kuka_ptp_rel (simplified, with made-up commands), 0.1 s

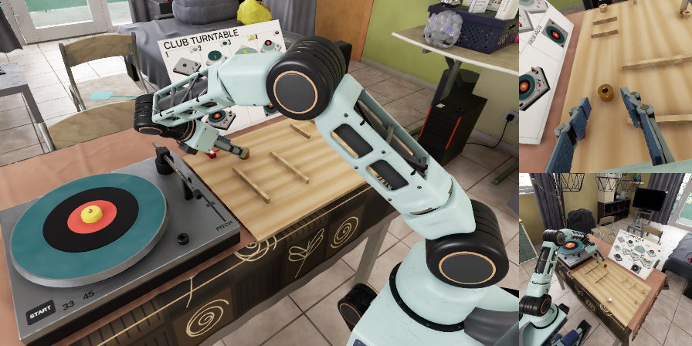R joints -23 46 -8 75 -42 80 -58, 600 -25 70, 0 -76 -64, -100 1 -1, 56. Torso joints 148. Base. Camera 39 476 583, 52 -58 -63, -73 -69 2

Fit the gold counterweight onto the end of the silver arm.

PTP_REL {A1 0.52, A2 0.15, A3 -0.21, A4 0.97, A5 -0.29, A6 -1.30, A7 0.34}
